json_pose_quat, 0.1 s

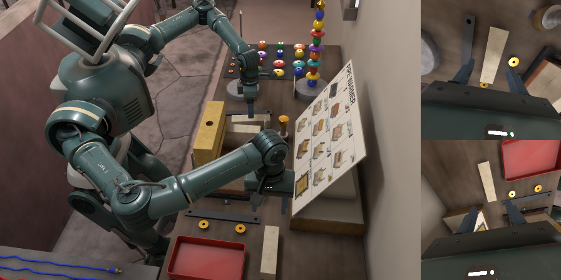R 540 -280 186, 1 1 -100, -100 0 -1, 60. L 432 261 65, 1 0 -100, 13 -99 0, 69. Base. Camera 572 -861 955, -20 71 -68, 98 19 -9
{"right": {"position": [0.540, -0.280, 0.186], "rotation": [0.004, -0.707, 0.707, 0.000], "gripper": 0.060}, "left": {"position": [0.432, 0.261, 0.065], "rotation": [0.000, -0.998, -0.063, -0.006], "gripper": 0.069}, "base": [0.000, 0.000, 0.000]}

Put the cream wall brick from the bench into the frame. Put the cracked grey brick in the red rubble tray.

{"right": {"position": [0.527, -0.248, 0.205], "rotation": [0.003, -0.707, 0.707, 0.001]}}
